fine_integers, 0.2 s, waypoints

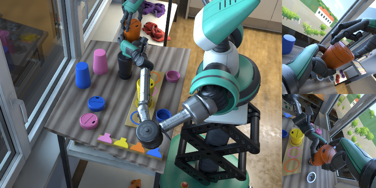R 478 -109 324, -1 2 -100, 50 87 1, 75, tips 15 6 125, 24 96 126, 6 96 125, -10 41 57, -22 41 52. L 480 -108 250, 0 -98 -19, -100 0 -1, 58, tips 16 -10 124, 23 -84 125, 7 -83 125, -10 -43 56, -22 -42 51. Base. Camera 173 1259 1333, 12 -68 -72, -97 -23 5
47815,-10857,32440,-8062,-30231,-196,7498,1492,591,12462,2379,9570,12647,606,9608,12511,-970,4076,5699,-2156,4119,5192,47975,-10793,25015,13395,-13523,11200,5824,1575,-1036,12428,2329,-8419,12540,661,-8303,12522,-997,-4284,5556,-2186,-4212,5059,0,0,0

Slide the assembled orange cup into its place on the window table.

47700,-10698,32501,-13938,-28039,-231,6142,1995,6484,10565,2181,6863,12654,549,5941,11724,-963,4075,5677,-2117,4104,5206,47943,-10771,25086,13426,-13453,11267,4428,2135,-6549,10321,2122,-5263,11851,527,-5289,11510,-1010,-4306,5534,-2146,-4213,5052,-1,-1,0
